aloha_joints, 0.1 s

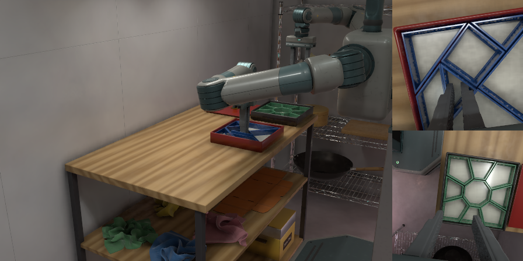R joints 119 66 -102 133 -71 93 -23, 419 -321 228, 0 0 -100, 100 -1 0, 52. L joints 77 33 -85 121 -101 94 88, 490 108 41, 0 0 -100, 0 -100 0, 13. Torso joints 633. Base. Camera -256 1650 637, 51 -80 -33, -85 -53 -1
[1.342, 0.571, -1.485, 2.111, -1.759, 1.636, 1.528, 0.10, 2.073, 1.145, -1.776, 2.321, -1.246, 1.617, -0.400, 0.41, 0.633, 0.000, 0.000, 0.000]

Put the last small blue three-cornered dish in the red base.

[1.328, 0.570, -1.494, 2.108, -1.778, 1.627, 1.526, 0.16, 2.073, 1.145, -1.776, 2.321, -1.247, 1.617, -0.399, 0.41, 0.633, 0.000, 0.000, 0.000]
